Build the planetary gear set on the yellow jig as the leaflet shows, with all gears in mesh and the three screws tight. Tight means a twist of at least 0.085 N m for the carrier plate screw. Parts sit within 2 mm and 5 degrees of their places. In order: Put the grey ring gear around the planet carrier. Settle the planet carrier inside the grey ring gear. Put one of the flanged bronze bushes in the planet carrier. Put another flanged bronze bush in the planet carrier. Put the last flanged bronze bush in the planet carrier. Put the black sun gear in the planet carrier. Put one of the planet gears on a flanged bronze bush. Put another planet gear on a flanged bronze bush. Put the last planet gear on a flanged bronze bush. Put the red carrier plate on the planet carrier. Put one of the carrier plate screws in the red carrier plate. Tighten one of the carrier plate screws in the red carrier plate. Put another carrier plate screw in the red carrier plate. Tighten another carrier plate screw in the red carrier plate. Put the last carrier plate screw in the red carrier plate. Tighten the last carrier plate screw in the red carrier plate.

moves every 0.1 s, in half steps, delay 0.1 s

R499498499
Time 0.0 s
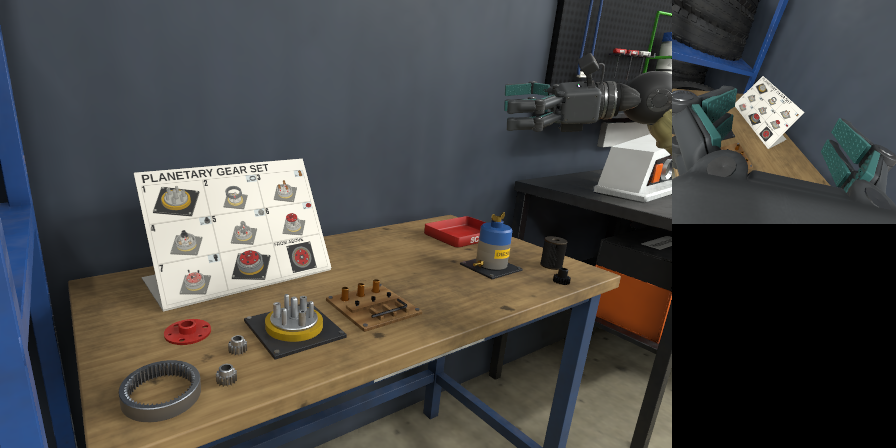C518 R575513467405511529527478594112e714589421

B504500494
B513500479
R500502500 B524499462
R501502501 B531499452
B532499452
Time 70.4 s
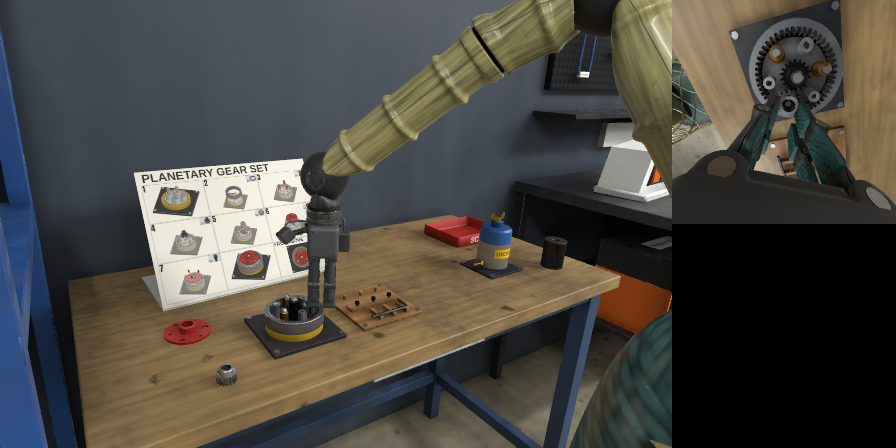C518 R492603447499600500498500600022e581474406

R500510500e497504506
R499510499e497504506
R499510499e497504503
Re499502501
R500498500
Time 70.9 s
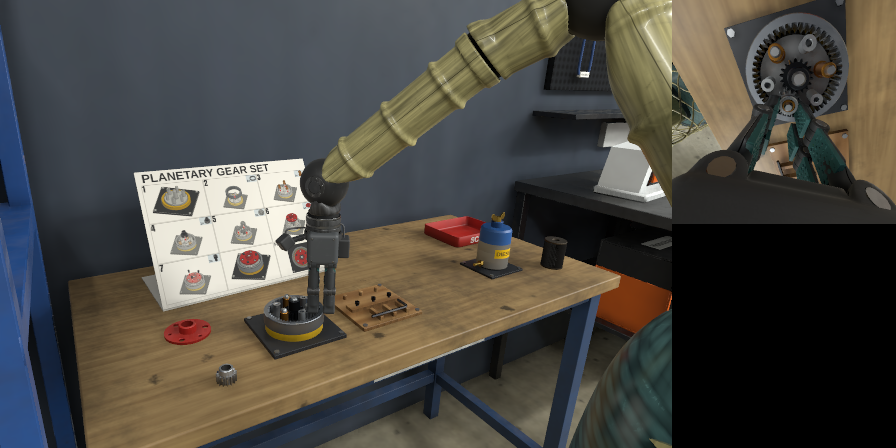C518 R492606447499600500498500600022e580475407

hold
hold
hold
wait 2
R500500500500500500510
R501500499500500500508
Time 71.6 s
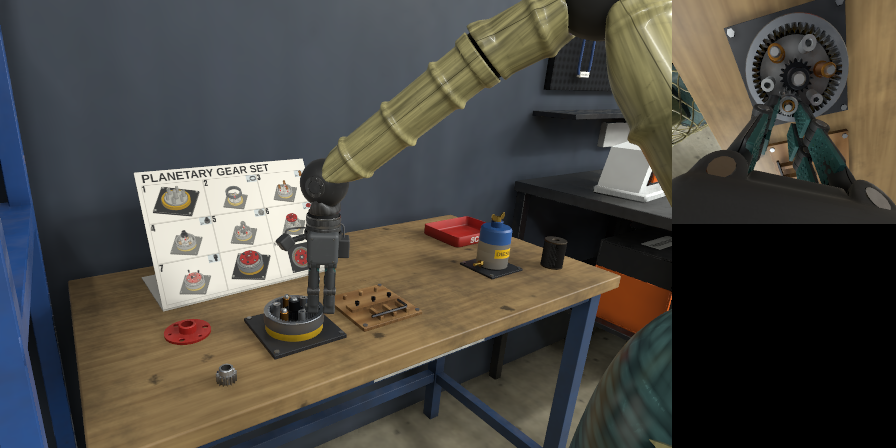C518 R492605447499600500498500600022e580475407

hold
hold
hold
R499486499
R497468497500498500505
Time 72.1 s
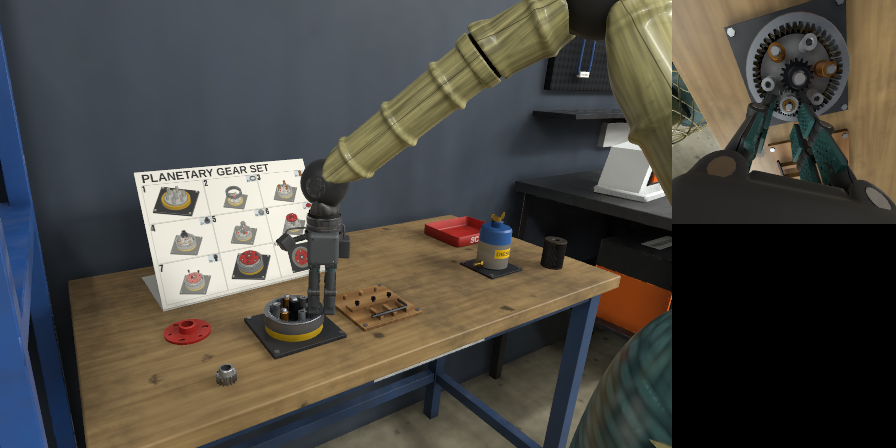C518 R492605447499600500498500600030e580475407

R486458486501486501500
R472456471501472501500
R448464453503454503500e500500500
R429476433506434503500e490510510
R420490421504420501500
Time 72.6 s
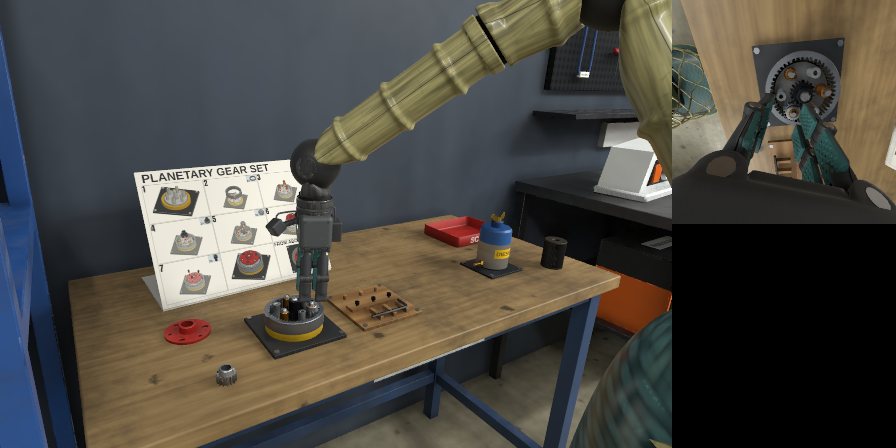C518 R485595440498600501477499597035e582473405

R418498418503412500500
R420510421500416497500e453538529
R425520426499424496500e444546532
R440530444499440496500e447542523
R459536461499458496500
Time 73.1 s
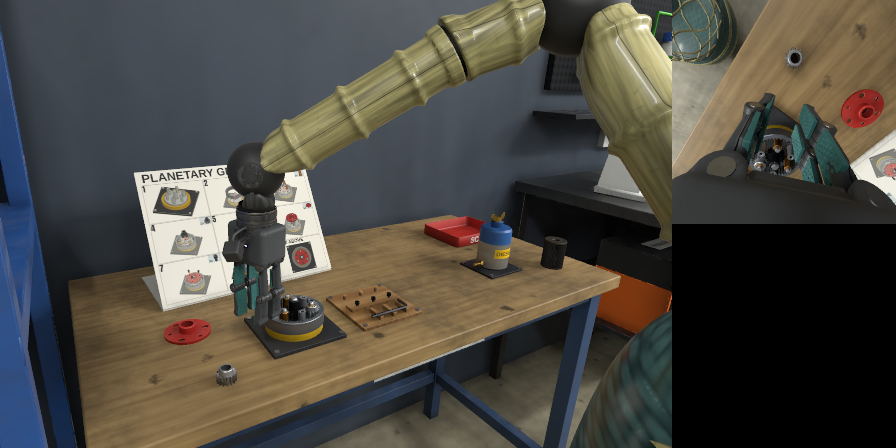C518 R464596419498600501415498553035e571481410

R479532476499476499500
R492526489499488501500
R497518497499492501500
R499512499
R500506500
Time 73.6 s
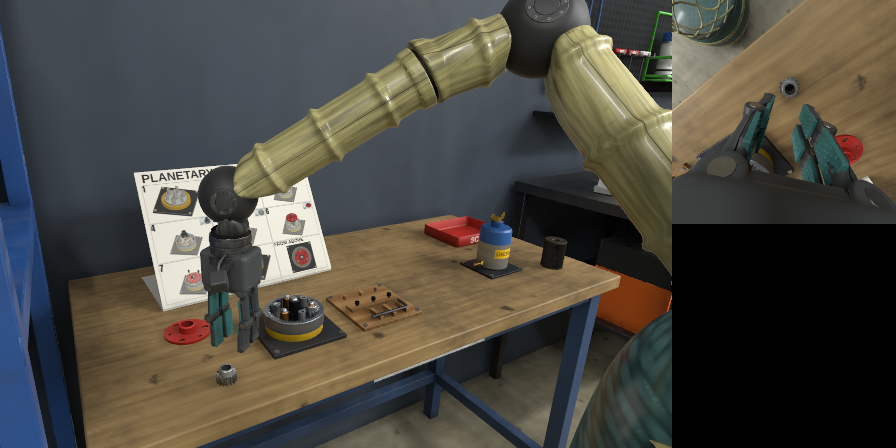C518 R458604413500600500405500531035e563487413

R500502500500500500500
hold
hold
hold
R499508490
R496520484500498500500
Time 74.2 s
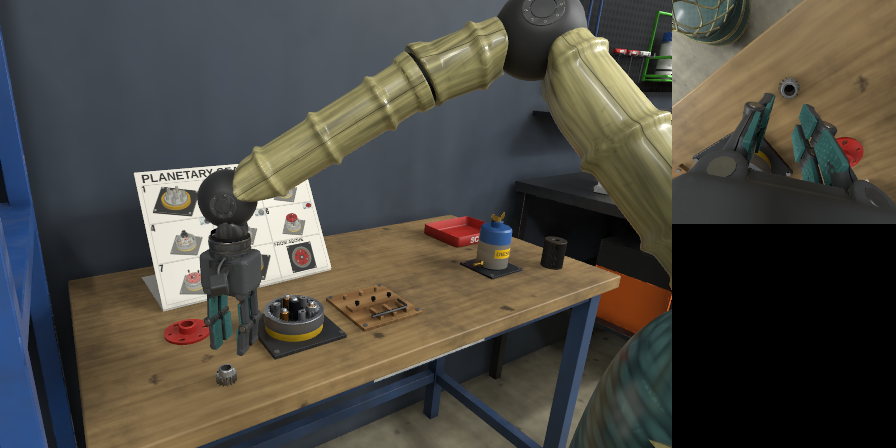C518 R457605413500600500405500531035e563488413

R496528484e486512503
R497530491500498500500e486514505
R500526497e487510504
R501518499e491506503
R499508499e496504501
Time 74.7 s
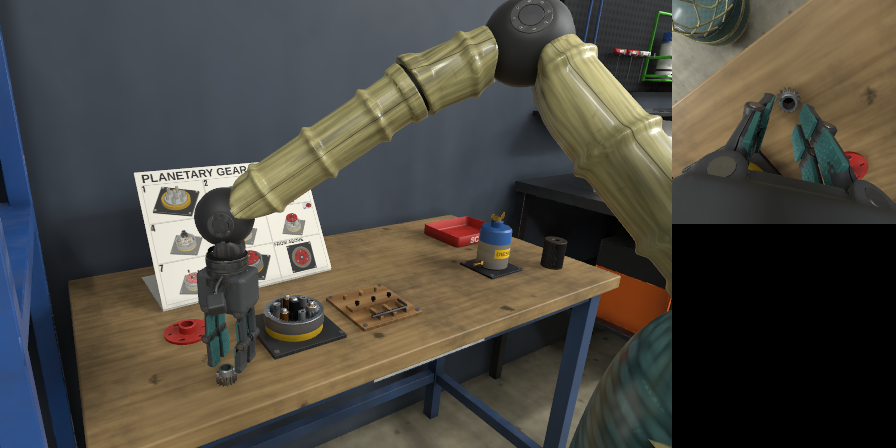C518 R457612410500600500404500529035e559490413

hold
R500498500
hold
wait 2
R500500500500500500465
hold
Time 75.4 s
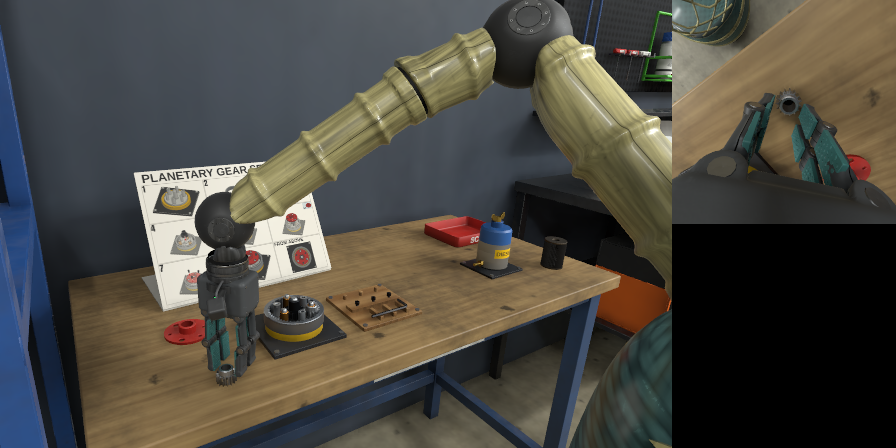C518 R457613410500600500404500529035e559490413

hold
hold
hold
hold
R500488500500498500500
R500468500500494500500
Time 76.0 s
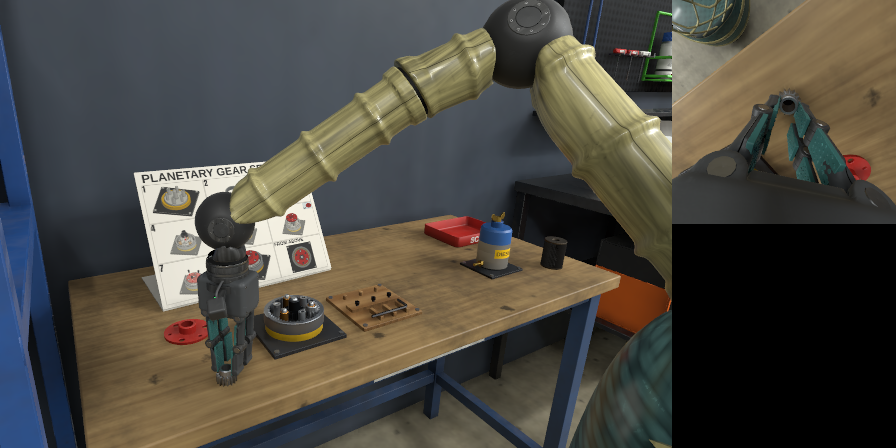C518 R457613410500600500404500529022e559490413

R504442510501486501500
R508422526501476504500e552484519
R515420550503464506500e566496539
R526434578504454504500e571510553
R533456597503448503500e567524563
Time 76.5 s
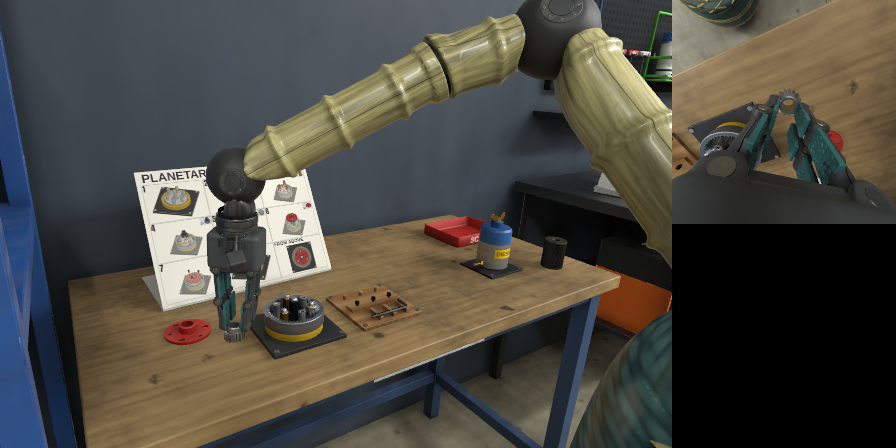C518 R459595418496600502400496506022e569487417

R535478608503446500500e560536567
R535496611501448496500e547546566
R534504607500452494500e536548557
R529510589500462494500e525544546
R523514570500472494500e515536533
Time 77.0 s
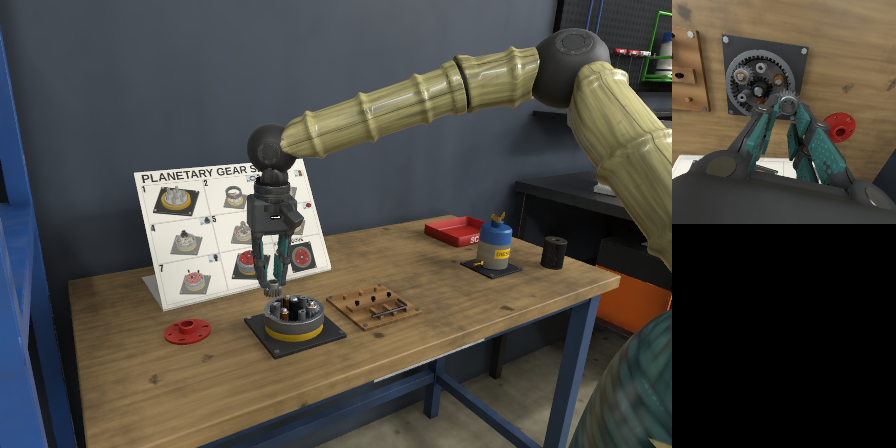C518 R470592450498600500410498456022e586500437

R515516547500482497500e508524523
R508516526501490499500e504514513
R504514513501496499500
R503510506500498500500
R501506501
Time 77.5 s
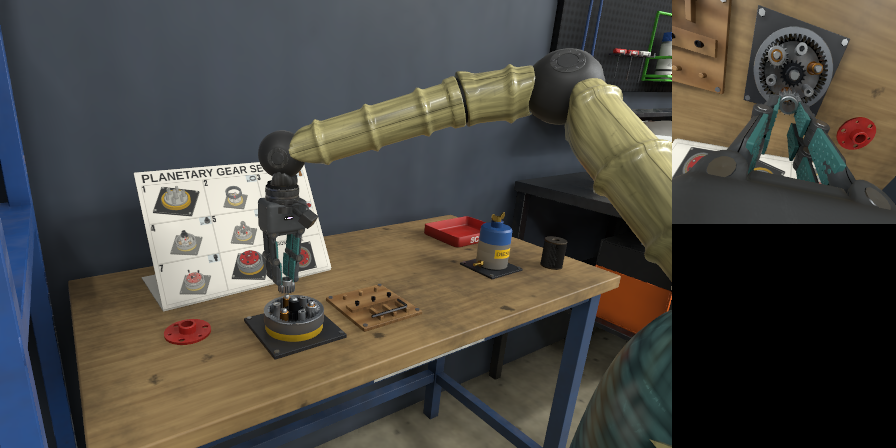C518 R472595457499600500415499448022e587504441

hold
R499500499
hold
hold
hold
hold
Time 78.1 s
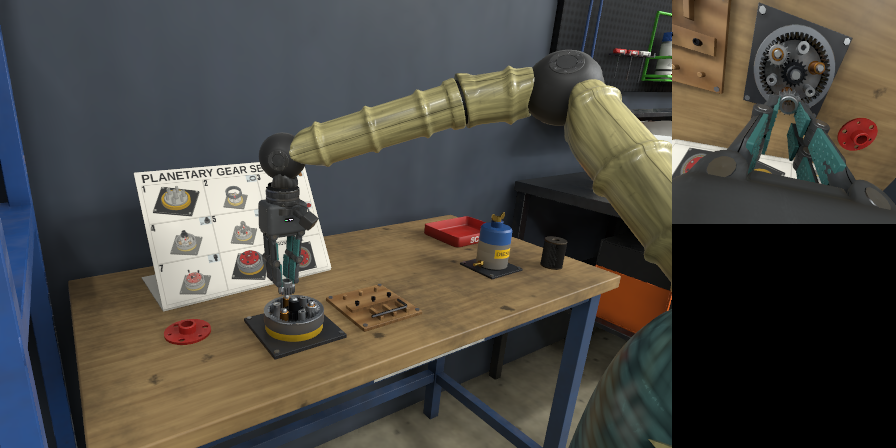C518 R472596457499600500415499448022e587505441

R500504497
R500508497500500497500
R501510499
R500510500
R500510500
R499508499
